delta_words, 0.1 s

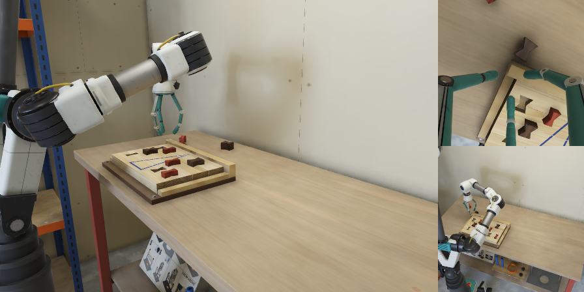R -212 274 1256, -1 100 -1, 50 -1 -87, 49, tips 0 -31 200, 27 16 200, -27 15 199. Base. Camera 1215, -1 26 97, 100 2 0

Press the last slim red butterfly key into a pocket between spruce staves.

R right 23 down 1 away 82 tipaway 1 ccw 12 close 1t500500500i500500500m500500500 B500500500
